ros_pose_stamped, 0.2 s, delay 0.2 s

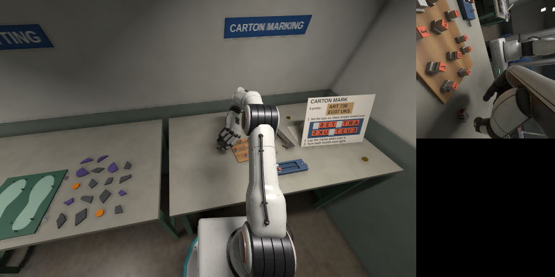R 582 47 64, -18 60 -78, -97 -23 4, 27, tips 21 33 176, 22 100 178, 9 62 105, -14 57 94, -30 56 85. Base. Camera 22 153 729, 67 -3 -74, -5 -100 0
pose: {position: {x: 0.5816, y: 0.0471, z: 0.0644}, orientation: {x: -0.735, y: 0.590, z: 0.275, w: 0.190}}
gripper: {position: 0.0267}
thumb: {thumb_x: 0.0210, thumb_y: 0.0326, thumb_z: 0.1764}
index: {index_x: 0.0218, index_y: 0.0995, index_z: 0.1777}
middle: {middle_x: 0.0088, middle_y: 0.0617, middle_z: 0.1055}
ring: {ring_x: -0.0141, ring_y: 0.0570, ring_z: 0.0937}
little: {little_x: -0.0302, little_y: 0.0557, little_z: 0.0846}
base: {forward: 0.0000, left: 0.0000, turn_left: 0.000}

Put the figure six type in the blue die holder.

pose: {position: {x: 0.6019, y: 0.0457, z: 0.0602}, orientation: {x: -0.597, y: 0.676, z: 0.309, w: 0.302}}
thumb: {thumb_x: 0.0211, thumb_y: 0.0325, thumb_z: 0.1765}
index: {index_x: 0.0216, index_y: 0.0997, index_z: 0.1776}
middle: {middle_x: 0.0087, middle_y: 0.0617, middle_z: 0.1055}
ring: {ring_x: -0.0141, ring_y: 0.0566, ring_z: 0.0932}
little: {little_x: -0.0305, little_y: 0.0558, little_z: 0.0846}
base: {forward: 0.0000, left: -0.0001, turn_left: 0.000}
